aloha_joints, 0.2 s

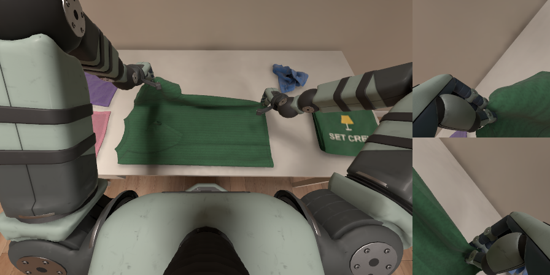R joints 125 37 13 115 3 38 -37, 545 -267 872, 25 0 -97, 97 0 25, 0, tips 12 27 105, 18 40 105, 3 39 106, -10 39 102. L joints 139 -9 -14 113 -14 24 3, 581 224 968, 24 1 -97, -97 0 -24, 0, tips 14 -31 105, 18 -42 106, 3 -38 106, -10 -38 103. Torso joints 723. Base. Head 0 66. Camera 114 -1 1433, 40 0 -91, 0 -100 0
[2.425, -0.154, -0.237, 1.971, -0.246, 0.427, 0.052, 0.00, 0.014, -0.031, 0.105, 0.018, -0.042, 0.106, 0.003, -0.038, 0.106, -0.010, -0.038, 0.103, 2.173, 0.645, 0.231, 2.001, 0.059, 0.664, -0.637, 0.00, 0.012, 0.027, 0.105, 0.018, 0.040, 0.105, 0.003, 0.039, 0.106, -0.010, 0.039, 0.102, 0.723, 0.000, 0.000, 0.000, -0.001, 1.150]

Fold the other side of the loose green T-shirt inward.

[2.486, -0.148, -0.234, 2.106, -0.269, 0.522, -0.001, 0.00, 0.019, -0.071, 0.081, 0.015, -0.020, 0.093, 0.005, -0.027, 0.098, -0.010, -0.039, 0.102, 2.182, 0.686, 0.222, 2.046, 0.024, 0.713, -0.694, 0.00, 0.018, 0.066, 0.082, 0.014, 0.018, 0.091, 0.005, 0.027, 0.099, -0.011, 0.039, 0.102, 0.723, 0.000, 0.000, 0.000, -0.001, 1.150]
